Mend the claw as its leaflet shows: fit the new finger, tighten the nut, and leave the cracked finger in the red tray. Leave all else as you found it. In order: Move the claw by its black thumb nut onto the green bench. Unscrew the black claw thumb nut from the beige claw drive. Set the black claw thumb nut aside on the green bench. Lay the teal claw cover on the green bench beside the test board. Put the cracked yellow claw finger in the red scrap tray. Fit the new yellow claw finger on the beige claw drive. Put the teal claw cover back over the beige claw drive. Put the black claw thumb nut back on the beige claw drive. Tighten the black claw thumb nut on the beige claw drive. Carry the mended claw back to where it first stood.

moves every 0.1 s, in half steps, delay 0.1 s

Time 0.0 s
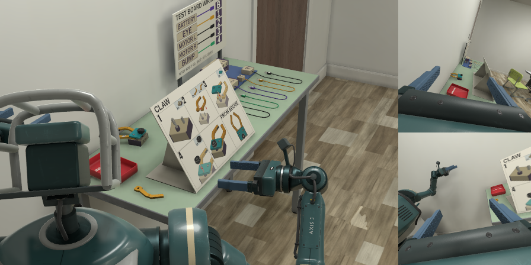C530 R506686527404507529529518594110e545729455 L381656561539506592592497461110e307691472

hold
R500494500 L500494500
R500480500e500482500 L500480500e500482500
R500466500e500464500 L500464500e500464500
R500460500e498456498 L500458500e500456498
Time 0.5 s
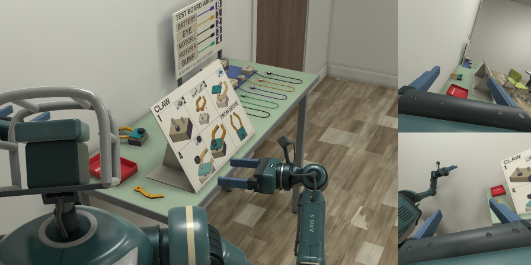C530 R506682527404507529529518594110e545728455 L381653561539506592592497461110e307689472

R500468500e498466498 L500468500e500464498
R500482500e498482500 L500484500e500480498
L500496500
hold
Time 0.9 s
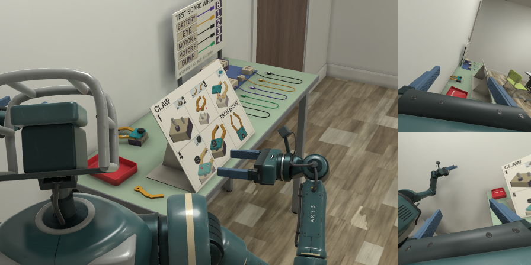C530 R506677527404507529529518594110e544721455 L381648561539506592592497461110e307682472

hold
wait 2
R498500502
R494498503496498502500
R485496505494496501500
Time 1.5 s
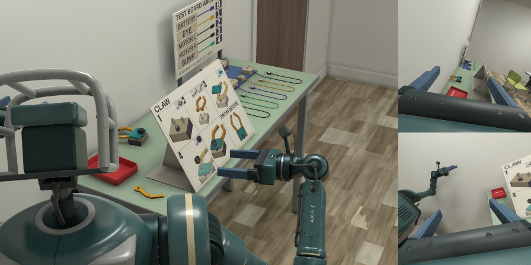C530 R506677528404507528529519594110e544721455 L381648561539506592592497461110e307682472

R479494508492496501500e496498518
R473492511490496501500e493500525
R467490513486494503500e495498530
R461488512484492502500e497494534
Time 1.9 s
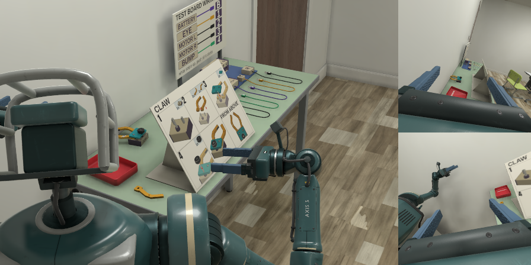C530 R501676529403507525526526593110e544720458 L381648561539506592592497461110e307682472

R456484514482492502500e494492540
R450482513478492500500e494488544
R443482512476490498500e493486548
R437480512474490497500e493482552
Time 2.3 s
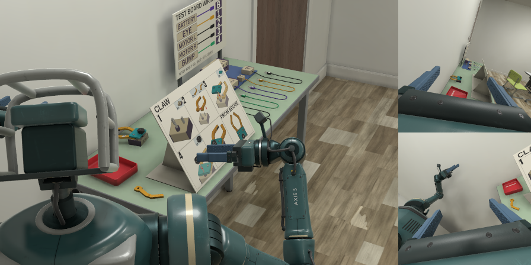C530 R491672532402510517520539590110e543718466 L381648561539506592592497461110e307682472

R433478511472490495500e493478554
R429476507471492493500e491472555
R427478505471492489500e491468555
R424478501469494487500
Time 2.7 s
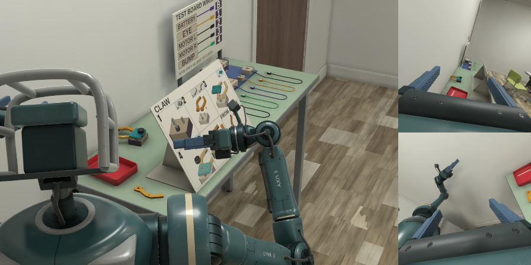C530 R476668534402517507516556581110e542714478 L381648561539506592592497461110e307682472

R424480499467496485500
R422482494468498481500
R424486493468500479500e491444555
R427488491468506475500e493438552
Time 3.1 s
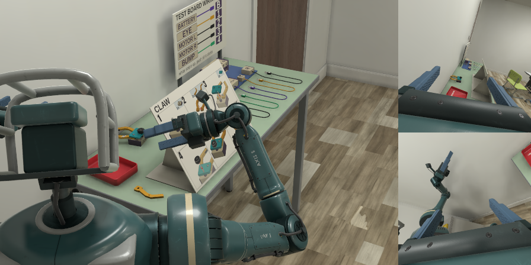C530 R460664534405530499522571567110e539705490 L381648561539506592592497461110e307682472

R431492491469510473500e493432548
R435498490471514471500e492428543
R442504492471518471500e492424537
R448508493473524469500e491422533
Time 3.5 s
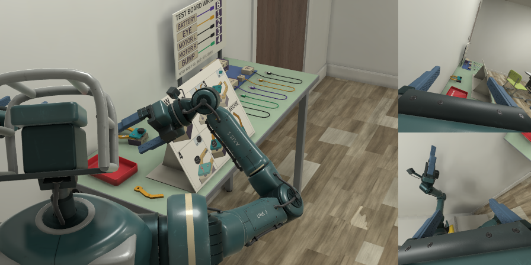C530 R445663532413549497542578547110e538691500 L381648561539506592592497461110e307682472

R458512496475528469500e493418525
R466514499479532470500e496412518
R475516506481536472500e497414512
R485518511483542472500e495414506
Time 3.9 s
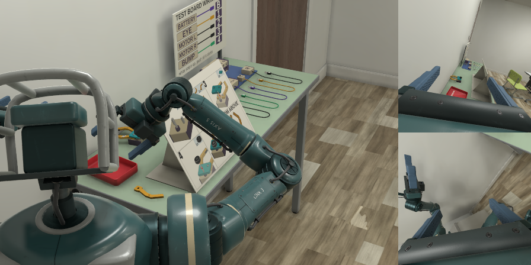C530 R436666531428569506568571518110e536669507 L381648561539506592592497461110e307682472

R494518516486546475500e496416500
R504516520490548477500e499416492
R514514525492550481500e499420486
R521512530494550483500e500424482
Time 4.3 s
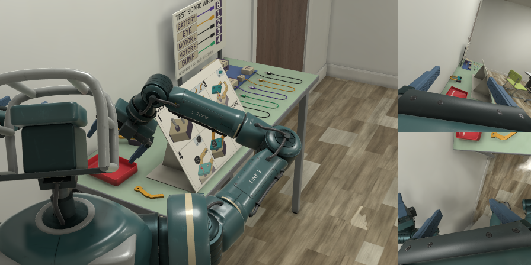C530 R436669535443580519580559490110e535656506 L381648561539506592592497461110e307682472

R529508533497552488500e500430478
R535504534499552490500e503432472
R541500534501552492500e501432468
R545494535503550494500e501438468
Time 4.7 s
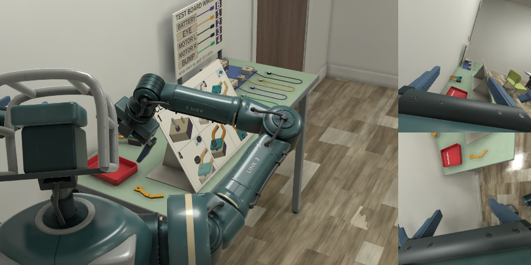C530 R443671542461585536575552459110e535641502 L381648561539506592592497461110e307682472

R549490533504548496500e501446466
R551488531506546499500e501452466
R549486529508544501500e502454464
R548484525508540503500e501460466
